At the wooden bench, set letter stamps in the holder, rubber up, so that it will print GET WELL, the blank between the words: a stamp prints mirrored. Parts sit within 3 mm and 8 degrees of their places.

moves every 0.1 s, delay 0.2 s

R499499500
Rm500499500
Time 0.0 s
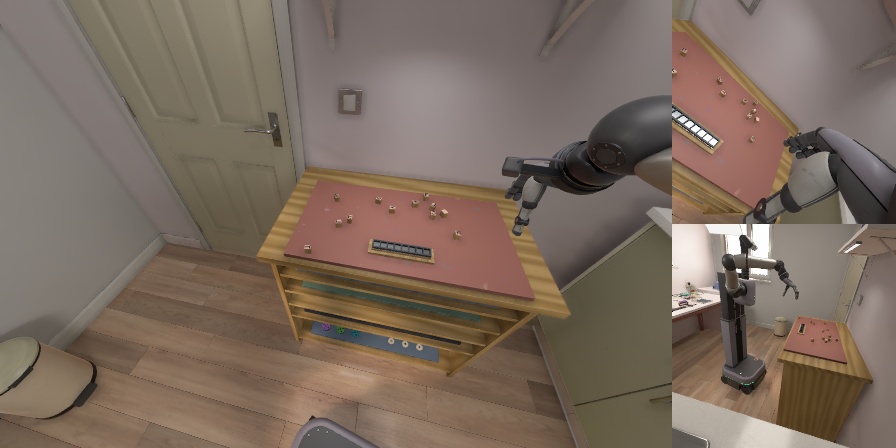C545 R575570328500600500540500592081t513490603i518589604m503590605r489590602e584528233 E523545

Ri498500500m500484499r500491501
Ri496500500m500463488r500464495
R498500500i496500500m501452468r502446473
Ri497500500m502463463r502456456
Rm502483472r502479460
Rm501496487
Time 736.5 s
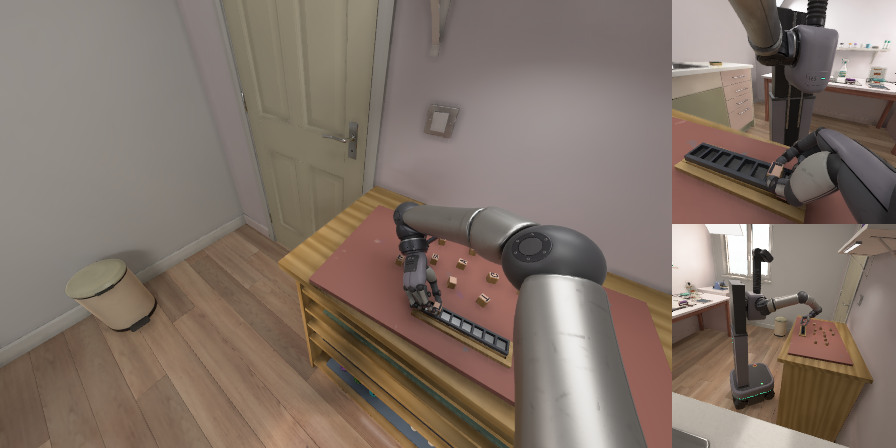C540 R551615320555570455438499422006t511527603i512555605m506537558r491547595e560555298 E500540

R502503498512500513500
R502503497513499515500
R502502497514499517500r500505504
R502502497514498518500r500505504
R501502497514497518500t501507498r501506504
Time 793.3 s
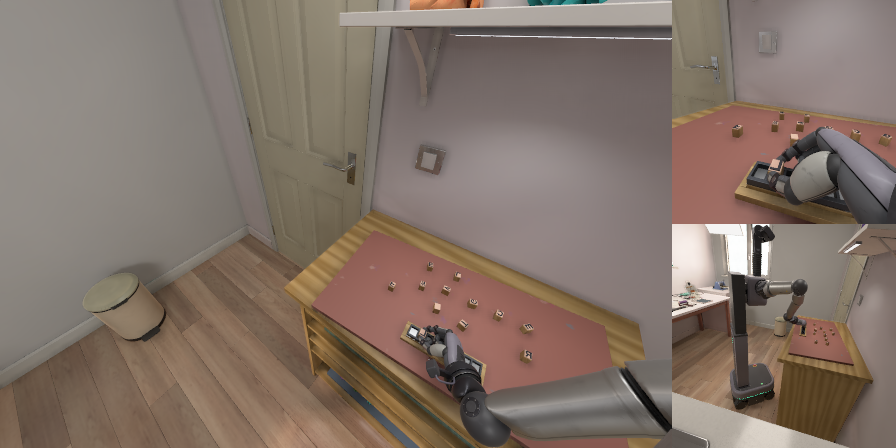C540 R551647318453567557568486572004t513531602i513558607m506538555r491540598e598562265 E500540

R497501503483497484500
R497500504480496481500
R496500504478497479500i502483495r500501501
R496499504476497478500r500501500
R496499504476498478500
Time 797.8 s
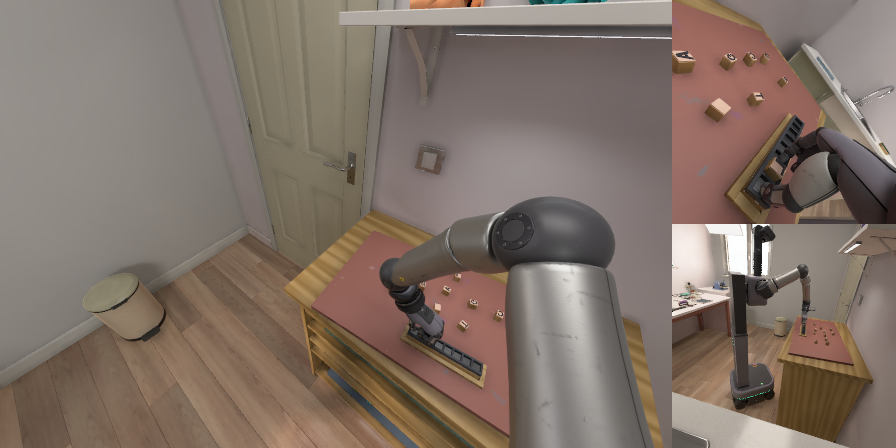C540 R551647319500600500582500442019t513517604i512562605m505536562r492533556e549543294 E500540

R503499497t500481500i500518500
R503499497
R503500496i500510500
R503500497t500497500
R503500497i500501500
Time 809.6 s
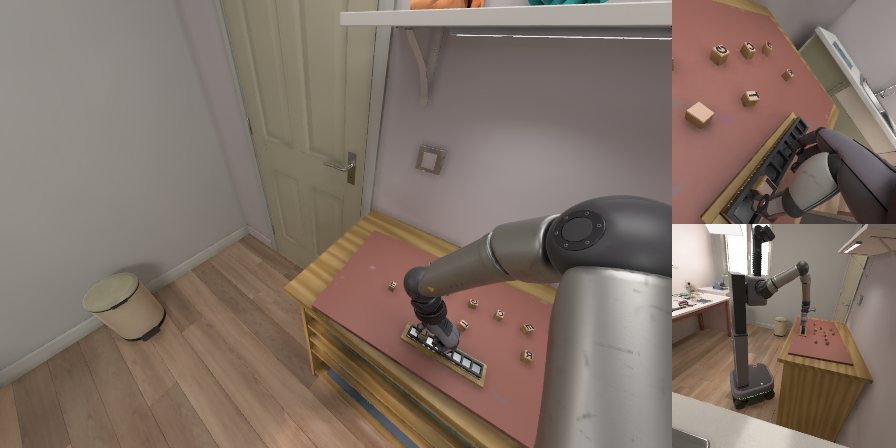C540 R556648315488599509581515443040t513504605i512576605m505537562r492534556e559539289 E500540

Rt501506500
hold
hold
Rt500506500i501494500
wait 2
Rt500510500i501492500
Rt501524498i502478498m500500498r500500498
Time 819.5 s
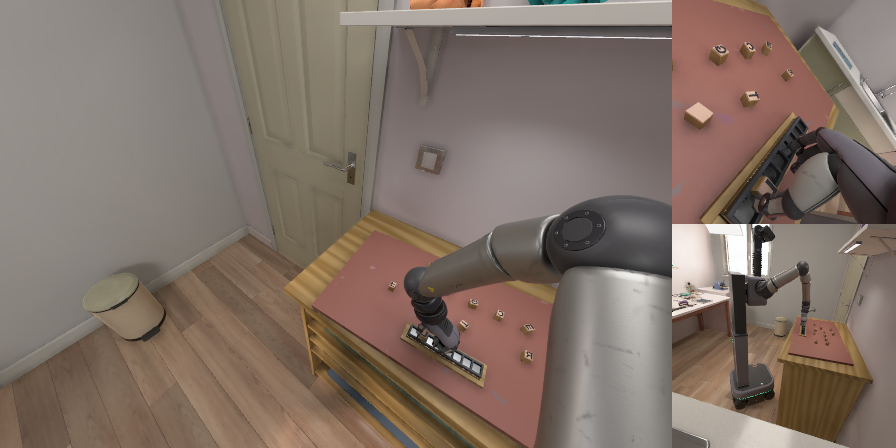C540 R556648315488599509581515443037t513505604i513573605m505536563r492534555e559539288 E500540

hold
Rt502531495
Ri503468494
R500503500
R500504500t502530495
R500506500
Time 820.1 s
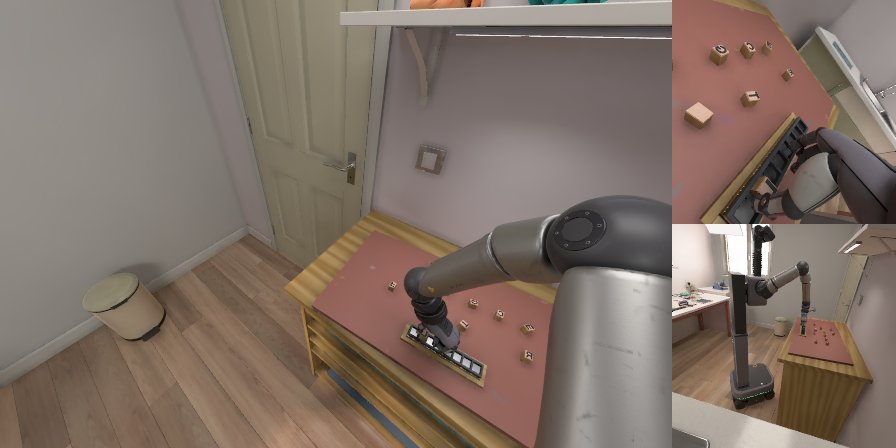C540 R556648315488599509581515443038t513504604i512573605m505536563r492534555e559538288 E500540

R499507501
R499508501t502530496
hold
Rt502529496
hold
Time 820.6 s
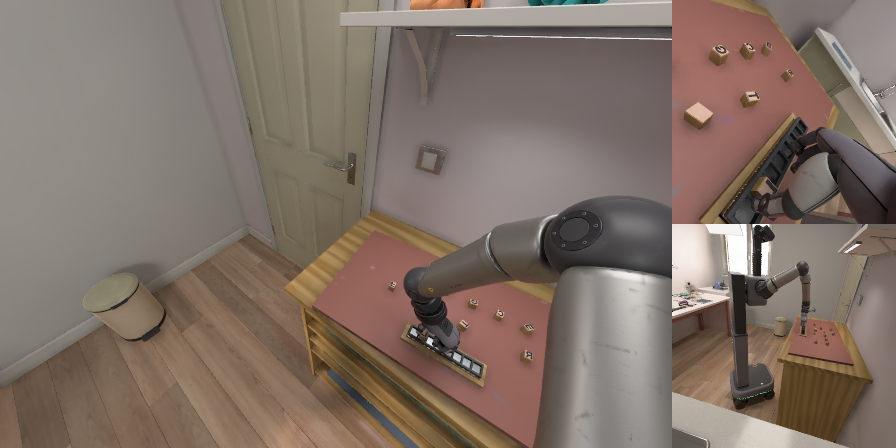C540 R557648315489599509581514443038t513504604i512573605m505536563r492534555e559539289 E500540

hold
hold
Ri503469495
hold
hold
Ri504470495
hold
Rt503529497
Ri504470495
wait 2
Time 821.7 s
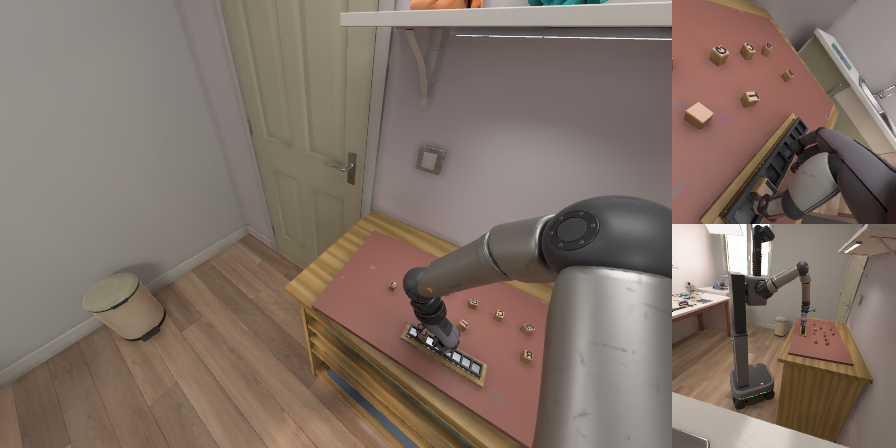C540 R557648316489599508581514443038t513503604i512572605m505536563r492534555e558539289 E500540

Rt502530496
hold
hold
Rt502531496
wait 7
Rt501532496
hold
Ri503471495
Rt501532495
hold
hold
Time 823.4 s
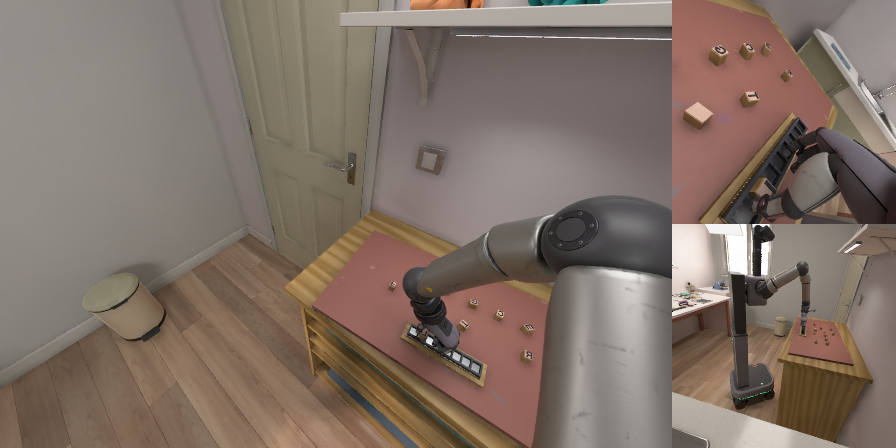C540 R557648315489599508581513443039t513503604i513571605m505536563r492534555e558539289 E500540

R500508501
hold
hold
hold
hold
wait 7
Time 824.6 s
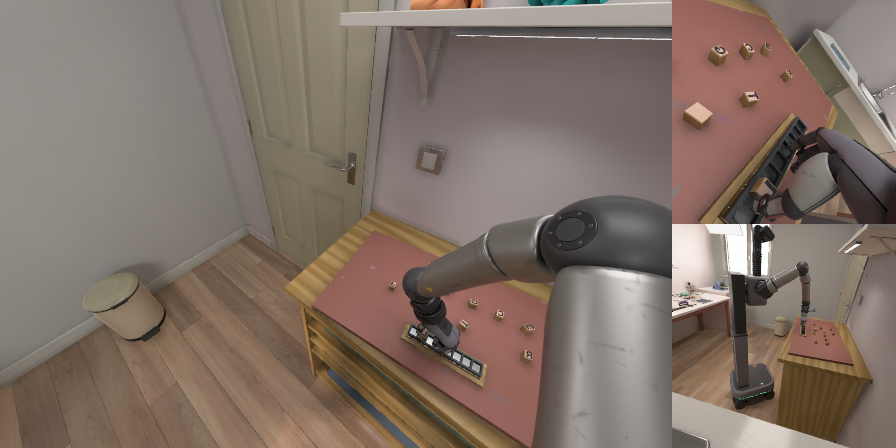C540 R557648315490599508581513443038t513503604i513572605m505536563r492534555e558539289 E500540

hold
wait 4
R499508502499500500500
R499508502498500498500t501531496
R499508502498500498500
R499508501
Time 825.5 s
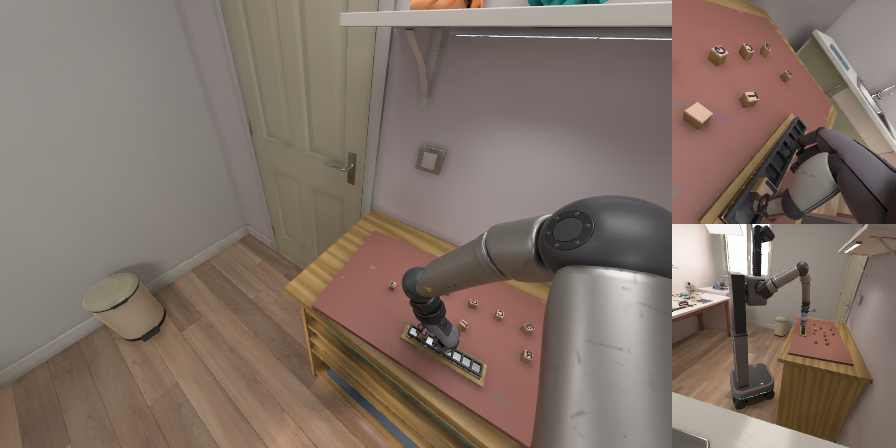C540 R557648316491599507581512443038t513503604i513572605m505536563r492534555e558539290 E500540

Rt501516500i501487500m500500499
Rt501515500i501489500m500500498r500500498
Rt501519499i501485499m500500497
Rt501525498i501479498m500500497r500500497
Rt502531496i502473495m500500497
Rm500500497r500500498
Rr500500498
Rt502530496i502475496m500500497r500500498
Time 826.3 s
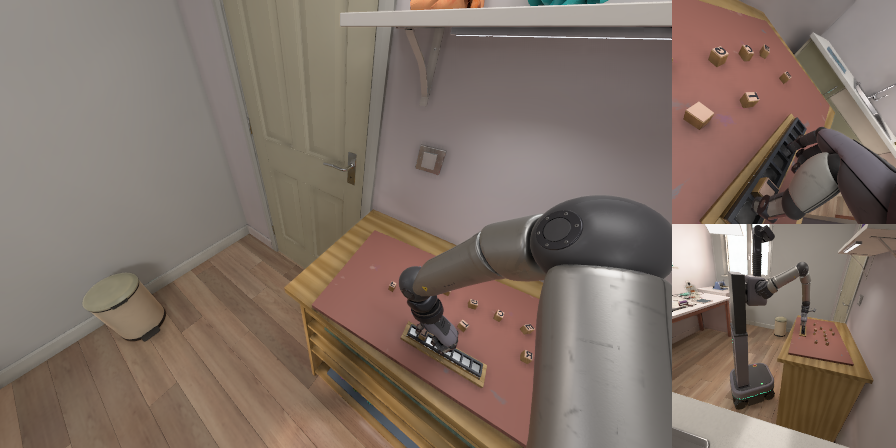C540 R556648316492600506582510443038t512503604i512572605m505536559r492534552e557540291 E500540

Rt502528497i502476497r500500498
R500507500501500502500t502527497i502477497m500500497r500500498
R501506500503500505500t502525498i503478498r500500498
R501505500504500506500t502524498i503479498m500501498r500501498
Ri503480498
Ri502480498
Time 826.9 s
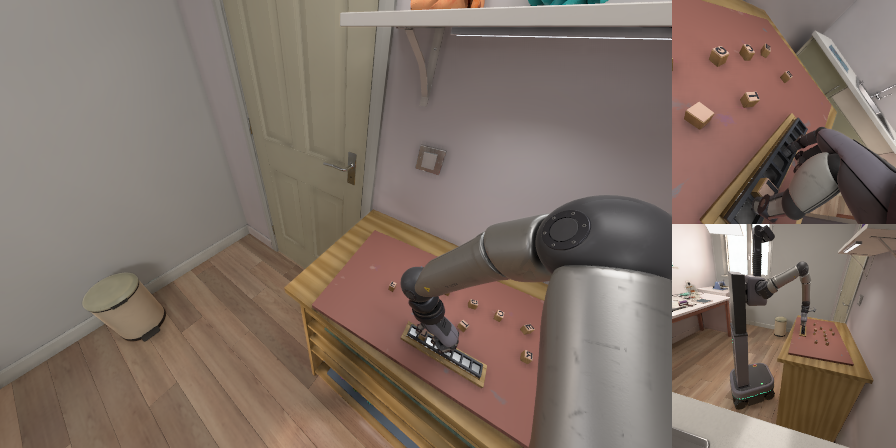C540 R557648316490599508581513443039t512503604i512572605m505536554r492534549e558539290 E500540

Rt501525498i502479498m500501499r499501499
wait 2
Rt501525497
Rt501527496i503476497
Rt501528496i503475497
hold
Rt501527497i502475497
Rt500525497i502477498
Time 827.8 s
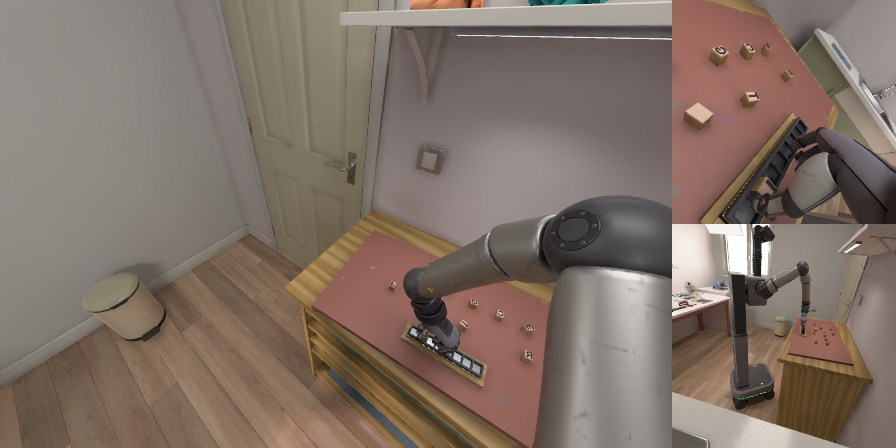C540 R557648315489599509581514443039t513504604i512573605m505538552r491536547e559539289 E500540

Rt501524497i502478498
hold
hold
Rt501523498i503479499
hold
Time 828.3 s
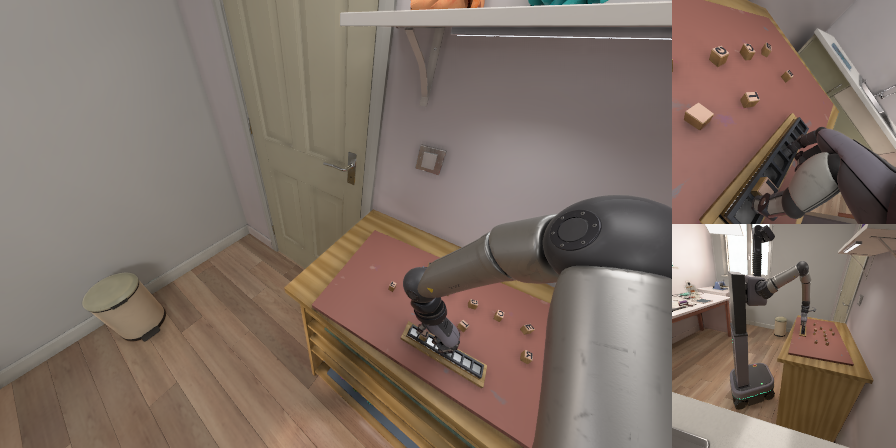C540 R557648315489599509581514443039t513504604i512573605m505538552r491536547e559539289 E500540

Rt501522498
Rt501523498i502479498
Rt501524497i502478498
Rt501525497i502477498
hold
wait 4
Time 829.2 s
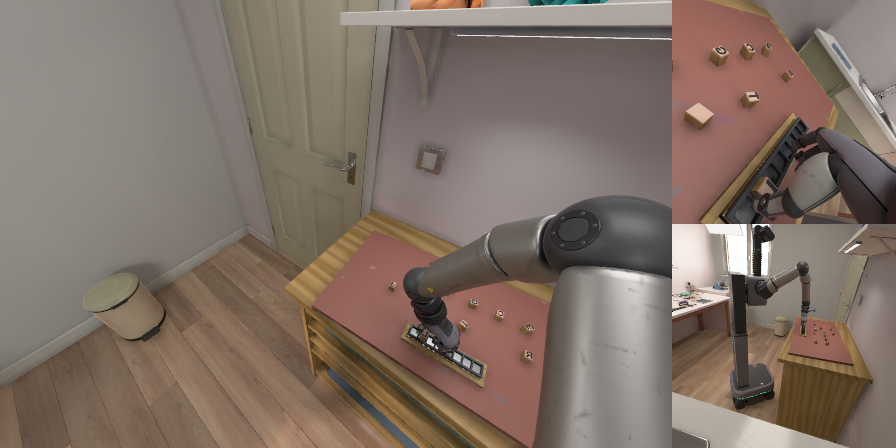C540 R557648315489599509581514443039t513504604i512573605m505538552r491536547e559539289 E500540

Rt501524497
hold
Ri503478498
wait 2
Rt500523498i502479498
Rt500522498i502480498
Ri502480499
hold
Rt501521498i502481499
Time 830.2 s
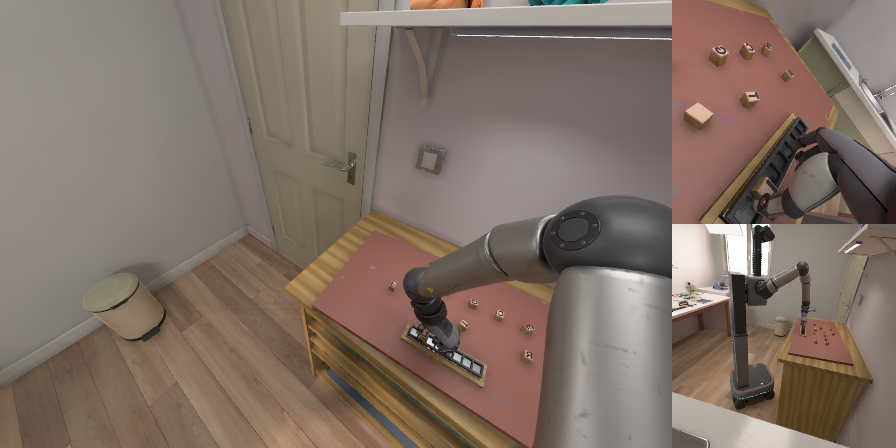C540 R557648315489599509581514443039t513504604i512573605m505538552r491536547e559539289 E500540

Rt501522498i502480499
hold
hold
hold
hold
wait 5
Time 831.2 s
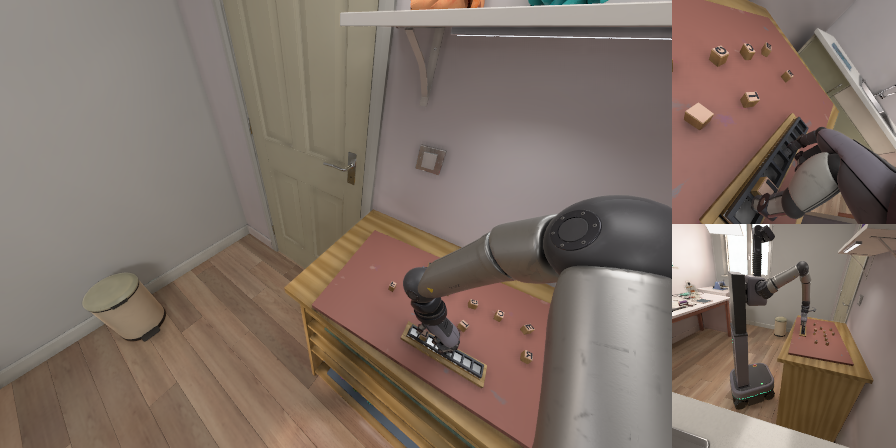C540 R557648315489599509581514443039t513504604i512573605m505538552r491536547e559539289 E500540

hold
hold
hold
hold
hold
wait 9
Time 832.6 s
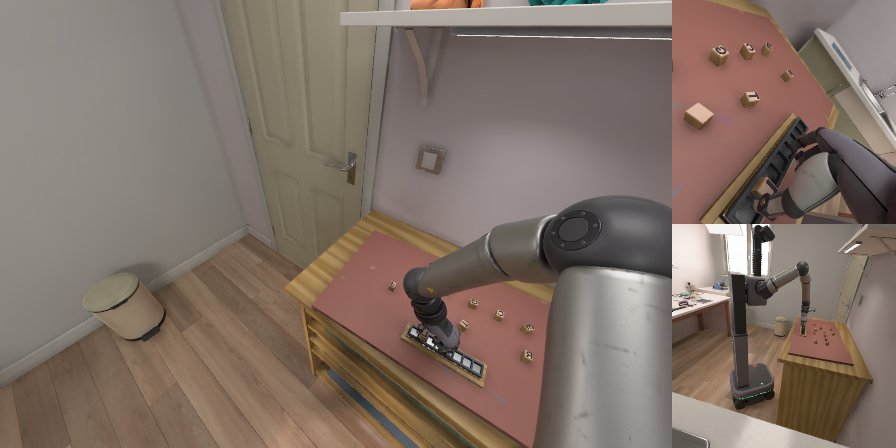C540 R557648315489599509581514443039t513504604i512573605m505538552r491536547e559539289 E500540

hold
hold
hold
hold
hold
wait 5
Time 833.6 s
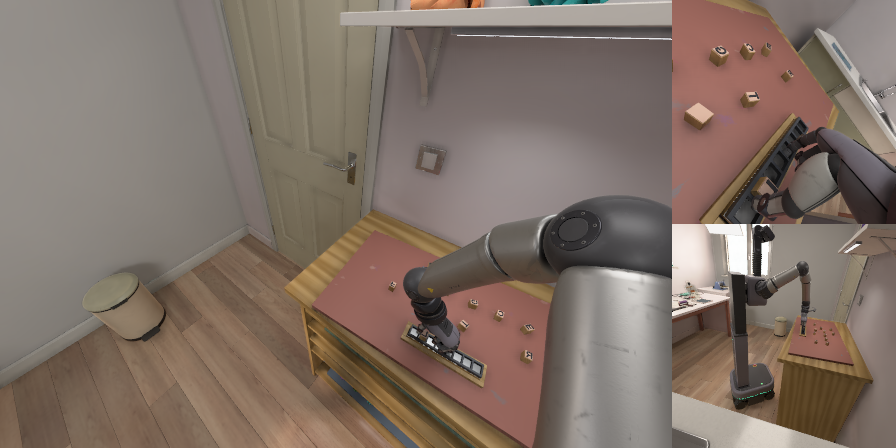C540 R557648315489599509581514443039t513504604i512573605m505538552r491536547e559539289 E500540

hold
hold
hold
hold
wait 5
Rt500522498
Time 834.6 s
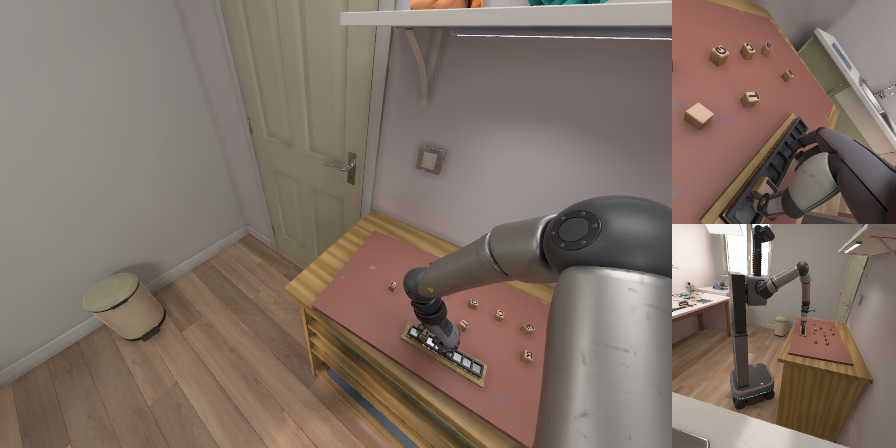C540 R557648315489599509581514443039t513504604i512573605m505538552r491536547e559539289 E500540

hold
hold
Rt501522498
hold
hold
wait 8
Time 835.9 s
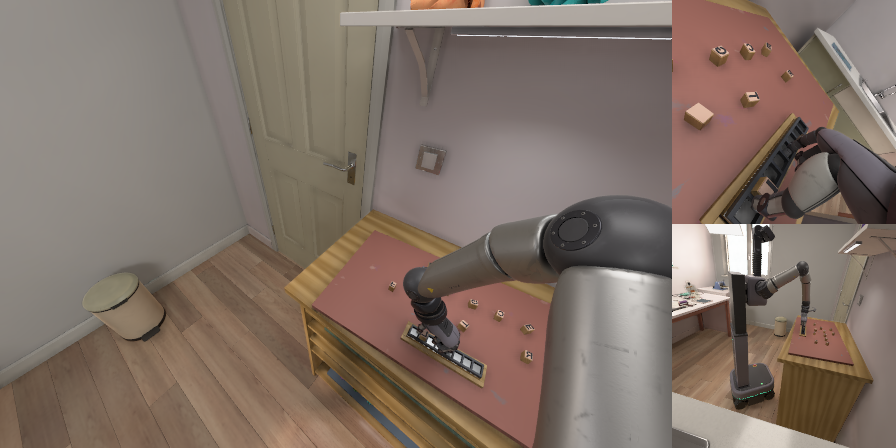C540 R557648315489599509581514443039t513504604i512573605m505538552r491536547e559539289 E500540

hold
hold
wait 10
R500506500502500504500
R500506500503500505500
hold
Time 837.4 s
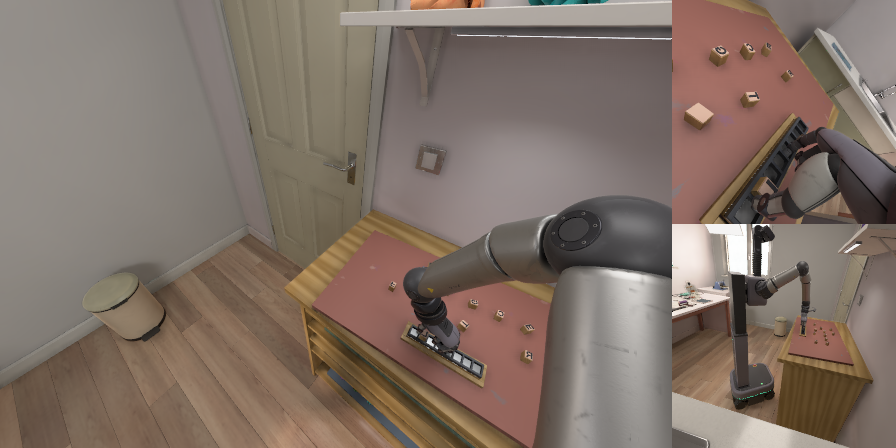C540 R557648315489599509581514443039t513504604i512573605m505538552r491536547e559539289 E500540

R500506500
Rt500523498i502479499
Rt500524497i502478498
hold
Rt501525497i503477498
hold
Rt501524497i503478498
R500506501502501505500
Rt501524498
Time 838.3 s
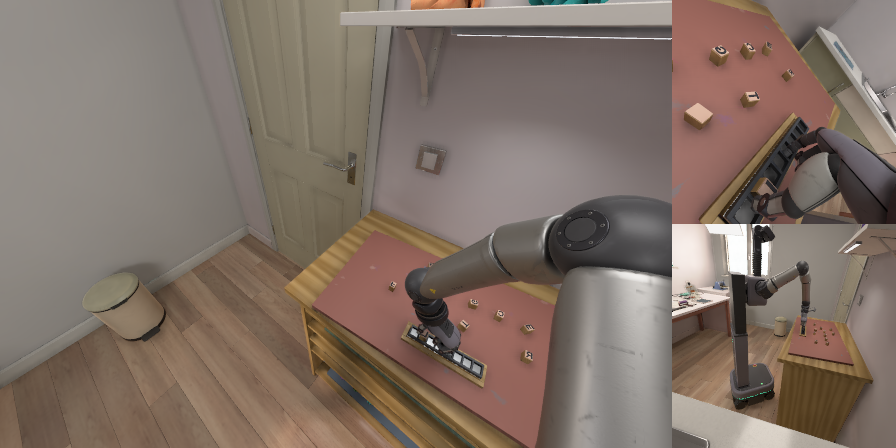C540 R557648315488599510581516444039t513504604i512573605m505538552r491536547e559538288 E500540

R500505500503500506500i503479499
R500505500503500506500t501523498
Ri502480499
Rt500527497i502476498
Rt501530495i503472496
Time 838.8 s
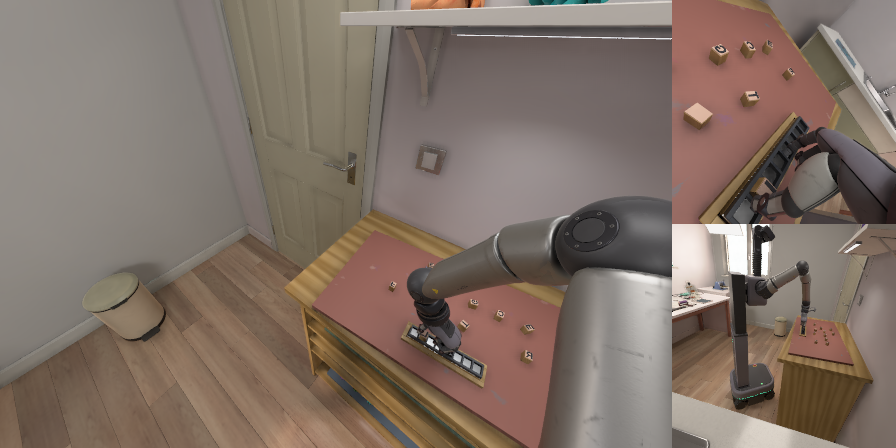C540 R557648315486598510581517444040t514504605i512573605m505538552r491536547e561538287 E500540

Rt501531495
Rt501532495i503471496
Rt501531495i503472496
Rt501530495
Ri504473497
R500505500503500505500t501529496i503474497
R500505500504500507500t501528496i503475497
Rt501527496
hold
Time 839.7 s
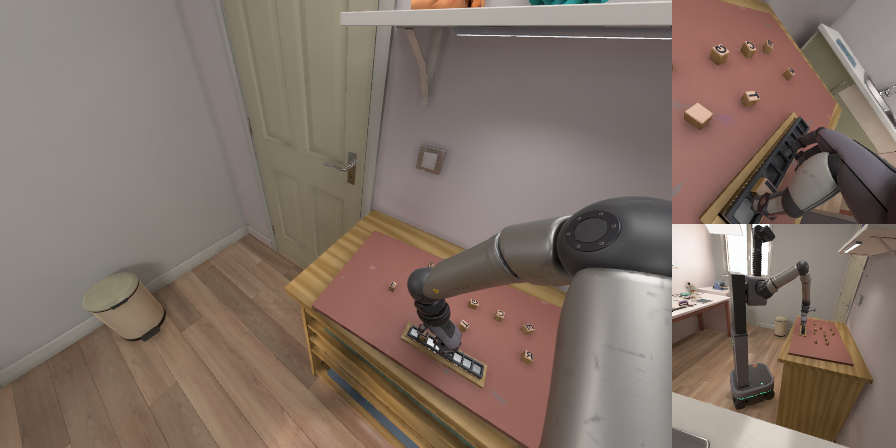C540 R557648315486598511581518444039t513504605i511573604m505538552r491536547e561538287 E500540

R500505500i503476498
Rt500526497i503477498
Rt500525497i503478499
Rt500524497i503479499
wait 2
R501505500504501506500
R501505500505501507500
hold
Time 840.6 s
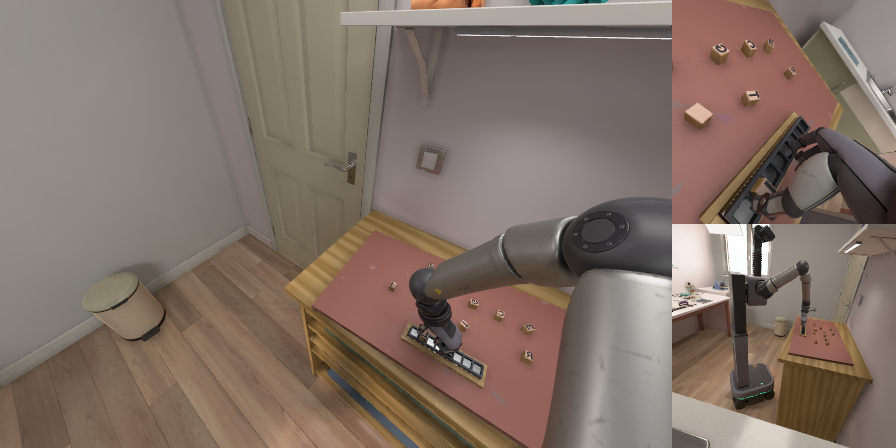C540 R557647315484598511581519444039t513504605i512573604m505538552r491536547e562538287 E500540

R501505500504500507500
hold
hold
hold
hold
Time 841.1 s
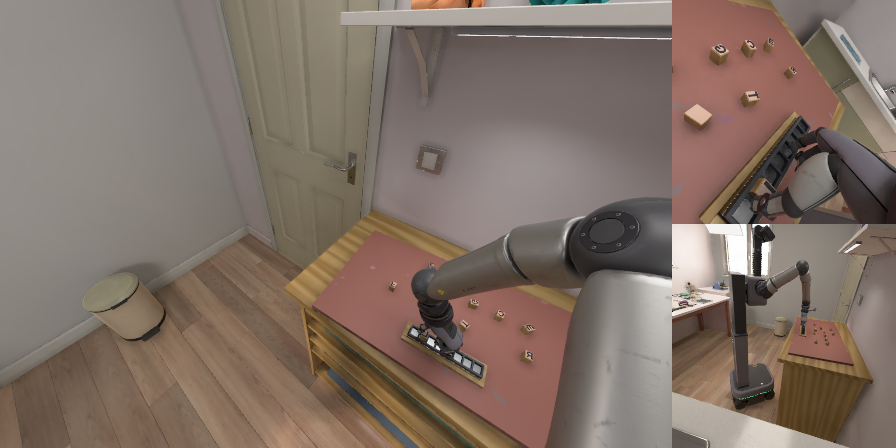C540 R557647315483598513580521444040t513503605i512573604m505538552r491536547e563537286 E500540

hold
Ri502480499
hold
hold
Rt501524498
hold
Rt501523498
Rt501525497i503479499
Rt501530496i503475498
Rt501532495i504473497
hold
Rt501532495
Ri503472496
hold
hold
Rt502532495
Ri504473497
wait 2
R499507501500501501500t501532495
R498509502497501497500
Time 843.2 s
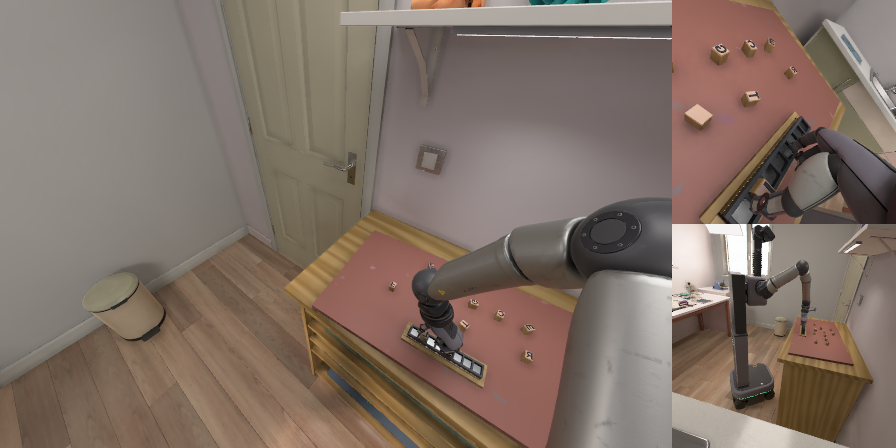C540 R557647315483598513580521444040t514503605i511572604m505538552r491536547e563537286 E500540

R497510502495500494500
R497511502494500493500t501530495i503474497
R498511502495500494500t501528496i503475497
R499511502496500495500t501526497i503476498
R499511501t501524498i502478498
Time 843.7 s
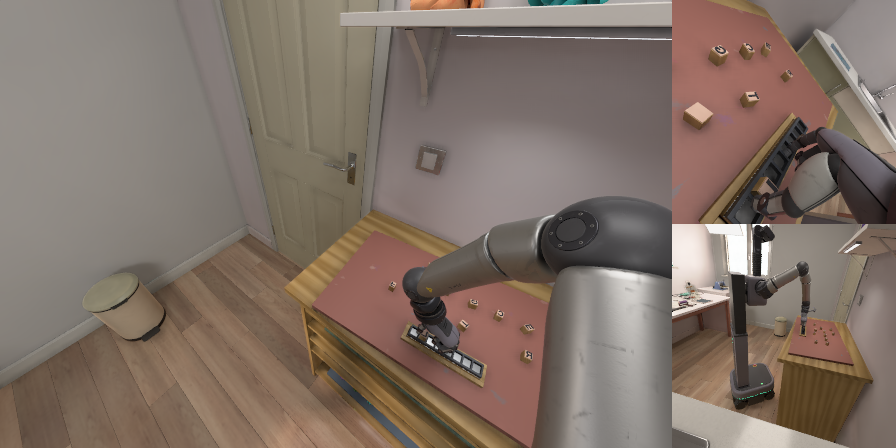C540 R557648316491599507581512443039t513504604i512573605m505538552r491536547e558540290 E500540

Rt501521499i502480499
Rt501520499i502481499
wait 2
Rt501523498i502479498
Rt501524498i502478498
hold
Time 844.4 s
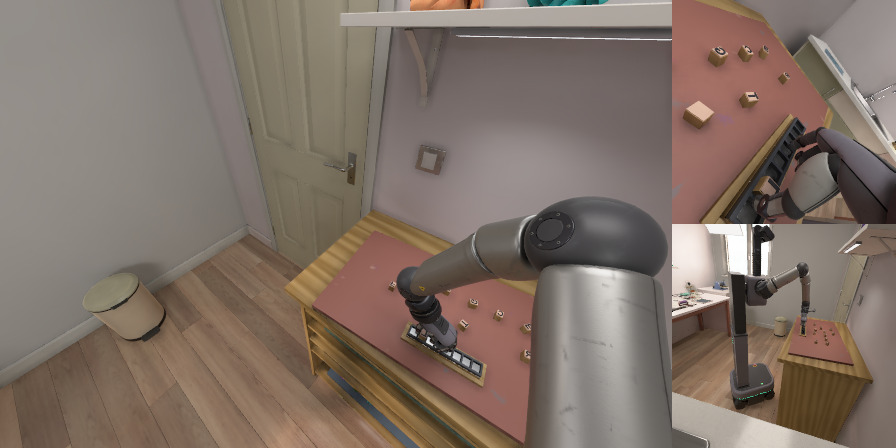C540 R556648316494600505582508443039t513504604i513573605m505538552r491536547e556541292 E500540

hold
Ri501478498
R501510501499500500500
R501509500501500503500
R501508500503500506500
R502507499505500509500
R501507499506500510500t501523498i502479498e514497492
hold
R500508500t501524498
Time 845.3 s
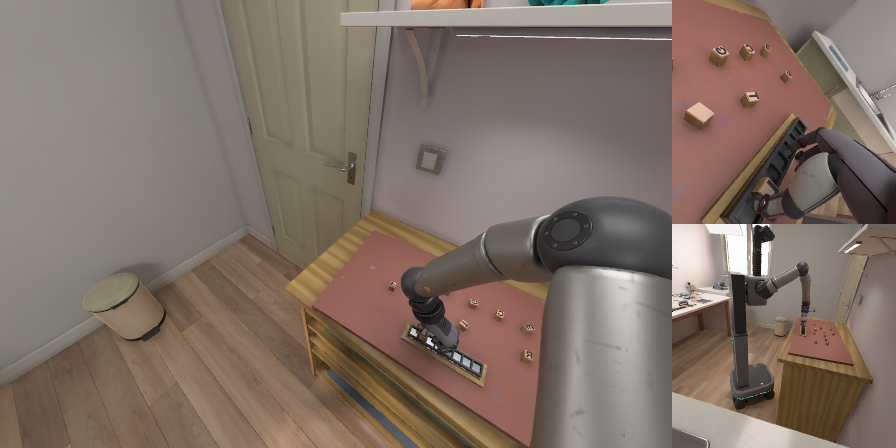C540 R557648316490599508581513443039t513504604i512573605m505538552r491536547e559539289 E500540

Rt501525497i503478498
hold
Ri503477498
hold
Rt500524498i502479499
hold
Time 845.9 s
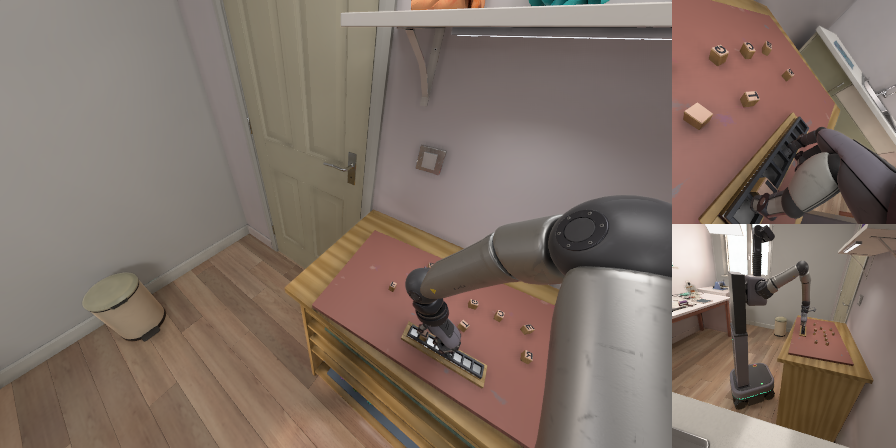C540 R557648315488599510581516444040t513504604i512573604m505538552r491536547e560538288 E500540

R500508501503500506500t500523498i502480499
R500507500504500508500t501524498i503479499
R500507500505500509500t501527497i503476498
Rt501529496i503474497
Rt501532495i503471496
Rt501534494i503470496
Rt501533494
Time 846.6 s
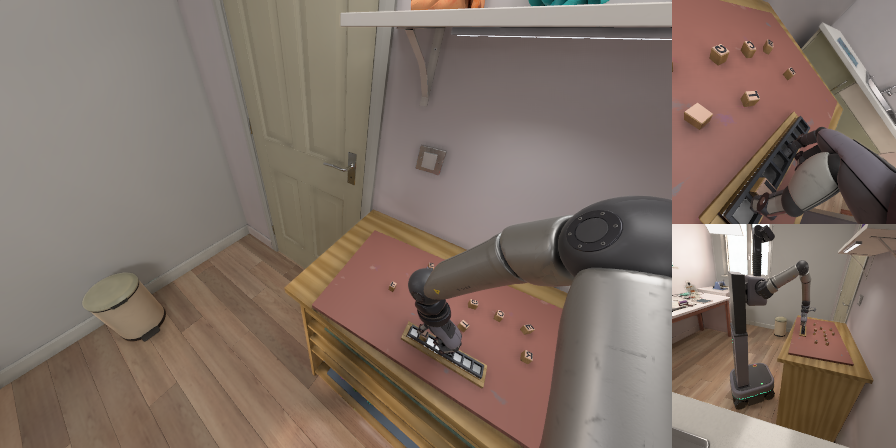C540 R557648315485598511581519444039t514504605i512573604m505538552r491536547e561538287 E500540

Ri503471496
Rt502532494i504472496
R500508500t501530495i503473497
Rt501529496i504474498
R500508500504501507500t501526497i503477499
R501507500505501509500t501525497i503479499
hold
R501507500505500509500t500525497
hold
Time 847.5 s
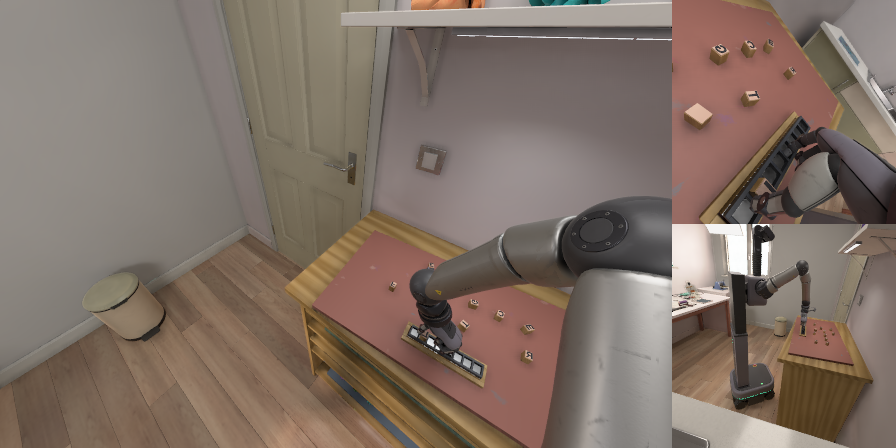C540 R557648315484598512580520444040t514503605i512573604m505538552r491536547e562538287 E500540

Rt501529496i503476498
Rt501531495i503474497
Rt501532495
hold
hold
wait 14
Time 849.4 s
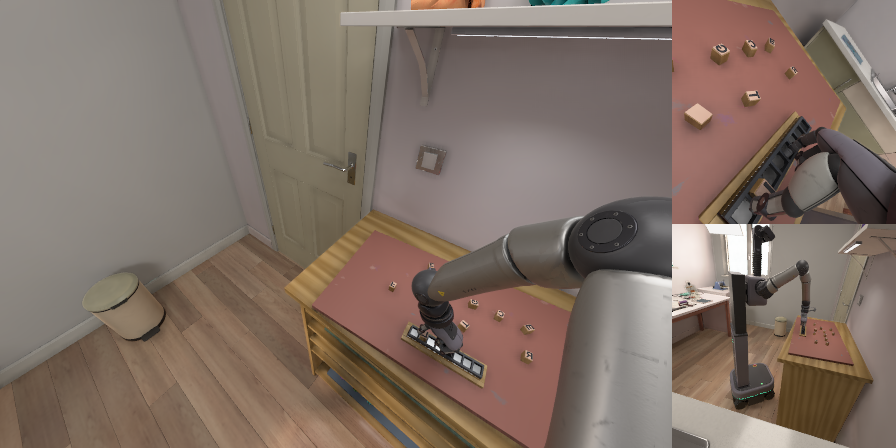C540 R557648315483598513581522445040t514502605i511572603m505538552r491536547e562537286 E500540

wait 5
R500508501504501508500
R500508500505501509500
hold
hold
Rt501533495i504474498
R500508501
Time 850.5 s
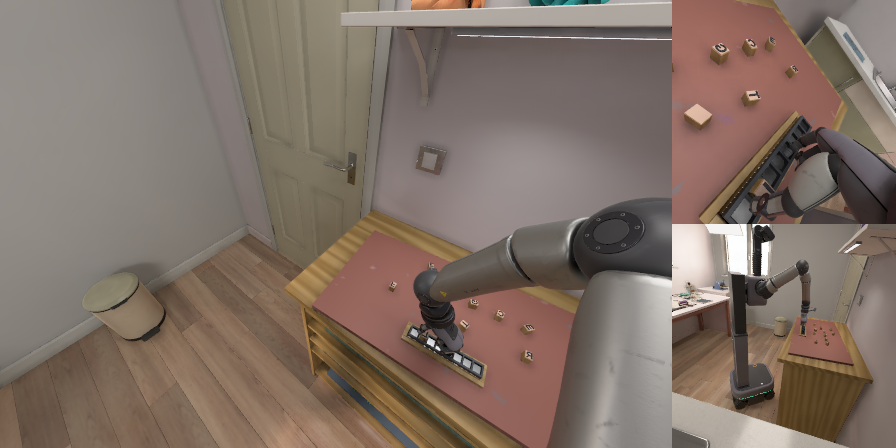C540 R557648315482597514580523445040t514502605i511571603m505538552r491536547e563537286 E500540

Ri504473497
Rt500534494i503473497
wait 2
R500509501505500509500
R501509500506500510500
Rt501533495
R500509500505501510500i504474498
R500509501t501533495i504476498
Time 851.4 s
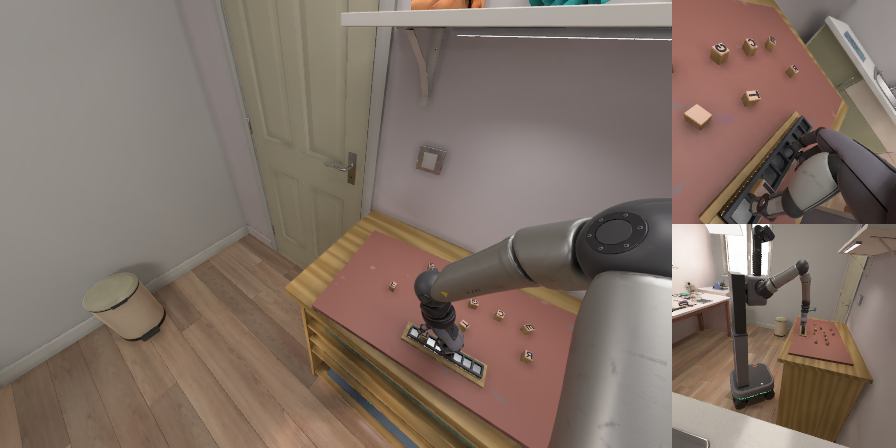C540 R558648315481597515580524445040t514502605i511571603m505538552r491536547e564537285 E500540

Ri503477499
Rt500532496i503477499
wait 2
Rt501535495i503475498
Rt501536494i503474497
Ri504474498
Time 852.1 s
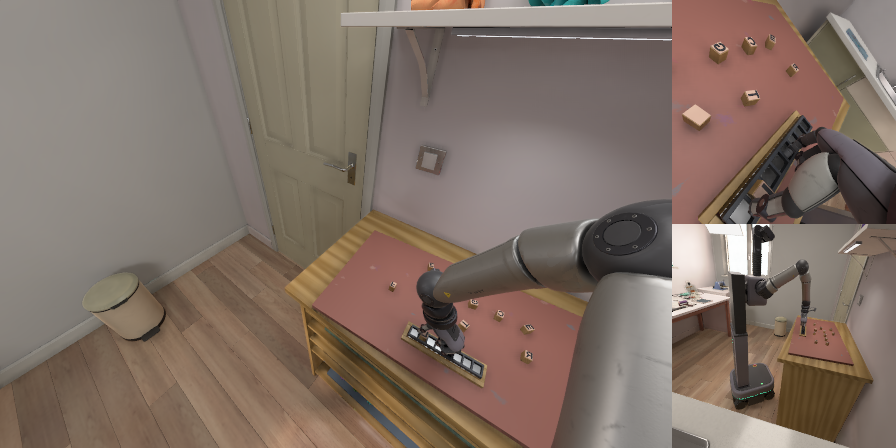C540 R558648315480597515579526445041t513500605i511570603m505538552r491536547e565537285 E500540

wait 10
Rt501536494
hold
hold
hold
R500509502505500508500
hold
hold
R499509502503500506500
R499509502502500504500
R499509502502500504500
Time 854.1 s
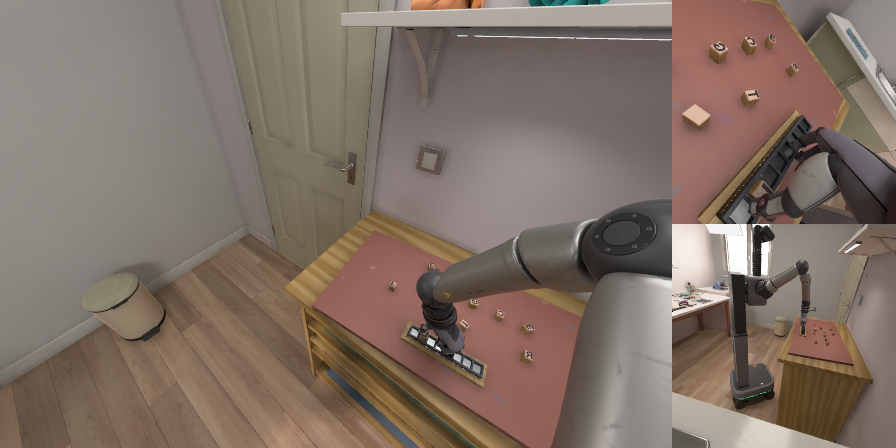C540 R558648315480597515579525445041t514501605i512570603m505538552r491536547e565537285 E500540

hold
Rt501534495i503475498
hold
Rt501533495i503476498
Rt500532495
hold
Rt500532496i502477499
Rt500532496
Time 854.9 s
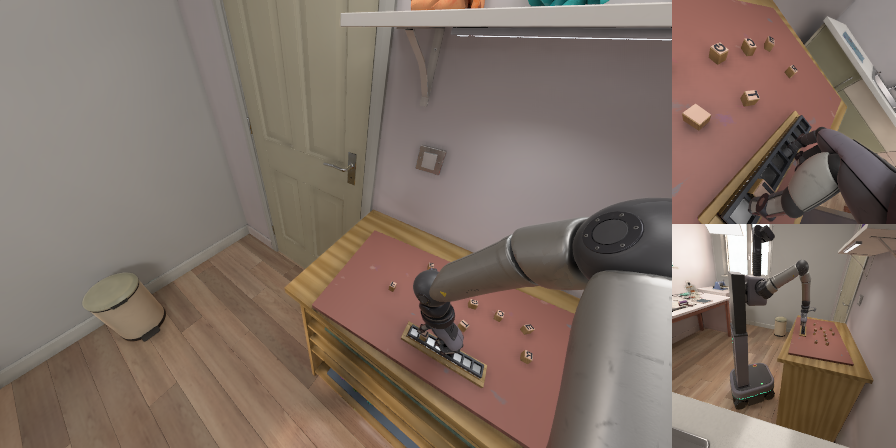C540 R557648315482597514580523444041t514501605i512570603m505538552r491536547e563537286 E500540

Rt500531496i502478499
Rt501530496i503479499
hold
hold
Rt500529497i503480500
Ri502481500
Rt500528497
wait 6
Rt500527497i503482500
hold
hold
hold
hold
Rt500527498
R499509502503500506500
hold
Rt500528497i502482500
Rt500530496i502480499
Rt500532496i502478499
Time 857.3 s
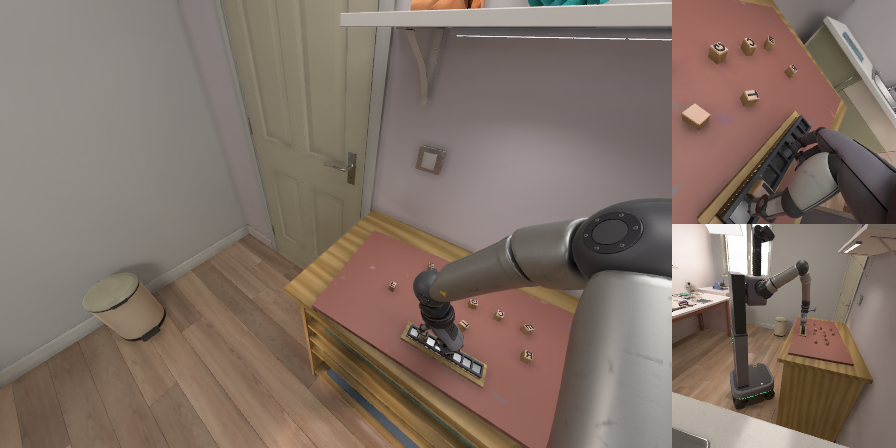C540 R557648315482597514580523444041t514501604i512570603m505538552r491536547e563537286 E500540

Ri503478499
Rt501531496i503479499
Rt501530496
hold
Ri503479499
Rt500529497i503480500
Rt499528497i502481500
Ri502482500
Ri502481500
hold
Rt500527498i502482500
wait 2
Rt500528497
Rt501529497i503480500
Rt501531496i503479499
hold
R499508502502500505500i503478499
R499507503500500502500
R498506503499500499500i503479499
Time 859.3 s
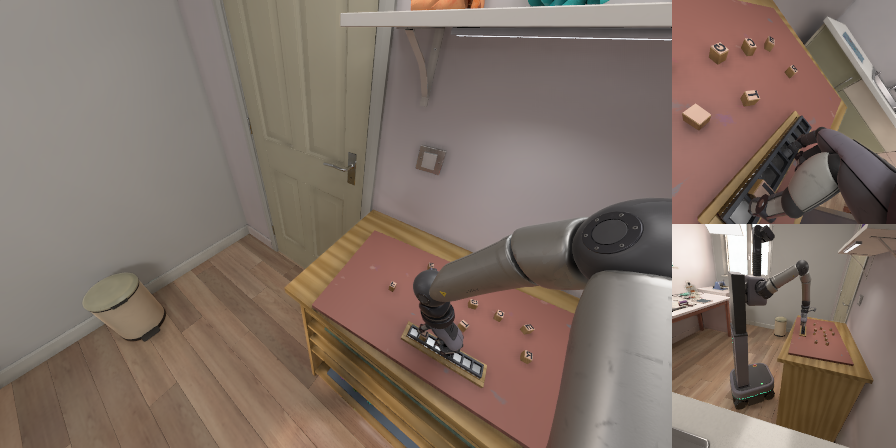C540 R557648315482597514580523444041t514501604i512570603m505538552r491536547e563537286 E500540

R498505503498501498500
R498504502498501498500t500529496
R498503502498500498500t500526497i502478498
R499502501t500522498i502479499
Rt500521498i501480499
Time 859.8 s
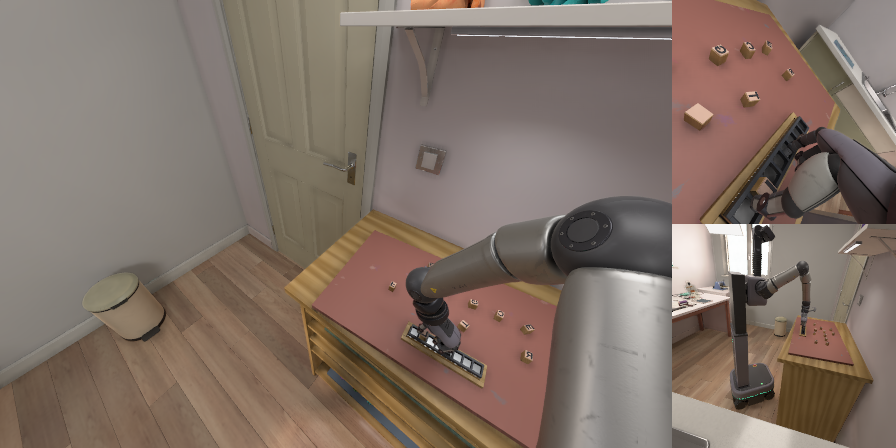C540 R557648315487599509581516443039t514504604i512573604m505538552r491536547e560538288 E500540

Rt501520499i502481499
hold
Ri502480499
Rt501523498i502477498
Rt501526497i502474497
Rt502528496i503472496
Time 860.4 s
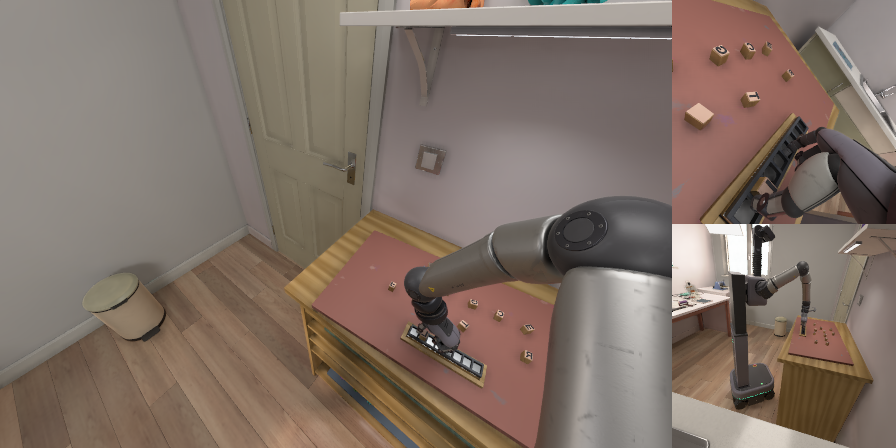C540 R556648315488599509581515443039t514504604i512573605m505538552r491536547e559539288 E500540

Rt502529496
R499502500t501518499i502483499
R498501500t499503500i500497500
R498500500t499499500i499501500
R497499501500500499500t500498500i500503500
R497499501499500499500t500497500i500503500
Rt500494500i500507500m500500502r500499501
R498499500499500499500t500496500i501506500m500499505r500499504
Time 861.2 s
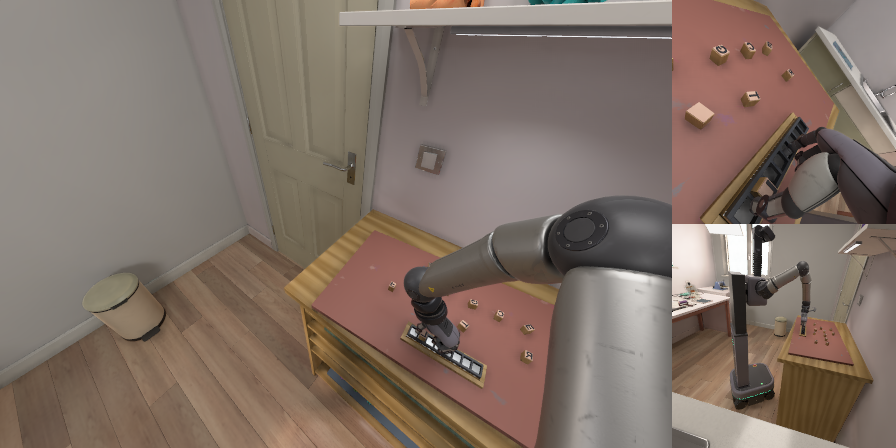C540 R556648315488599509581515443042t513502604i511575605m505538552r491536547e559538288 E500540

Rt500498500i501503500
Rt500501500m500500505r501499505
Rm500500505r501499504
Rr500499504
Ri500500501m500499503
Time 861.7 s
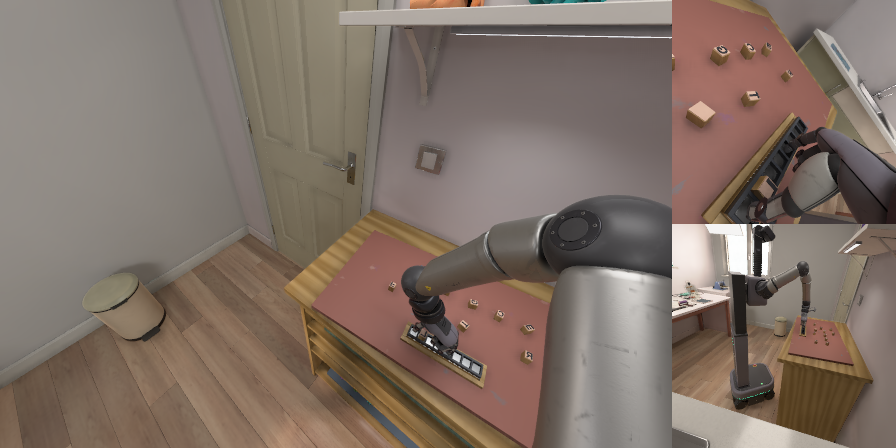C540 R555647315489599507581513443049t513497604i513581605m505537557r491535551e558539288 E500540

hold
Rr500500501
Ri500499500
hold
R499500500
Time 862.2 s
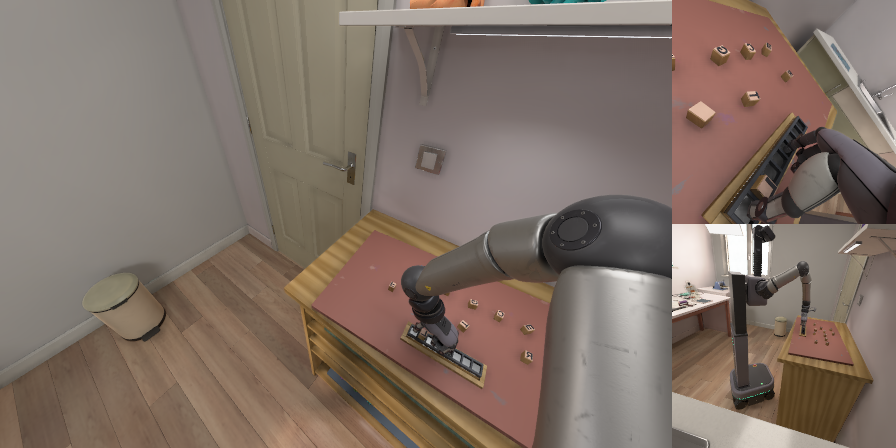C540 R555647315489599507581513443048t513498604i512581605m505536562r491534555e558539288 E500540

hold
hold
hold
hold
hold
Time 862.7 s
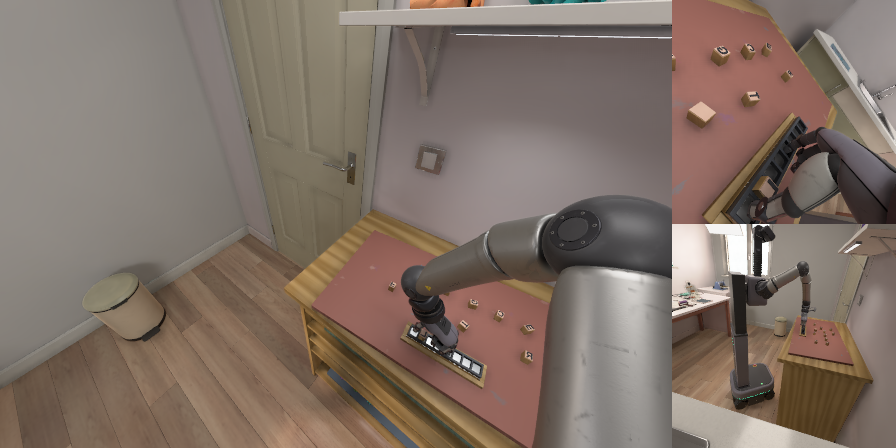C540 R555647315489599507581513443048t513498604i512581605m505536562r491534556e558539288 E500540

hold
hold
hold
hold
hold
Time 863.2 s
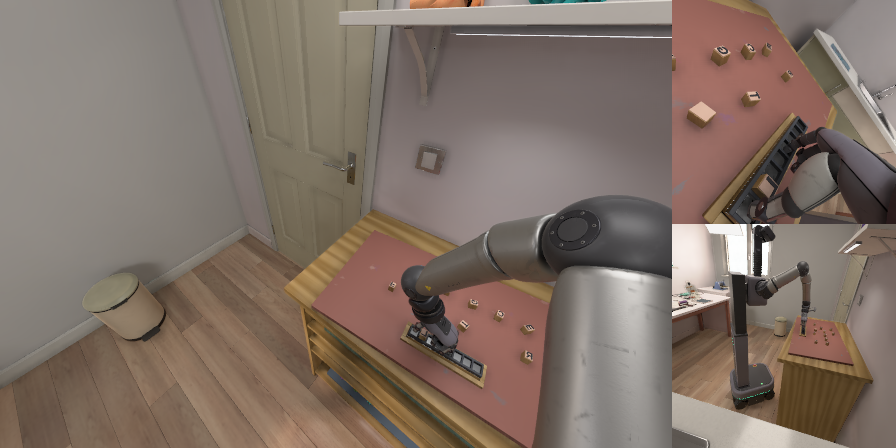C540 R555647315489599507581513443048t513498604i512581605m505536562r491534556e558539288 E500540

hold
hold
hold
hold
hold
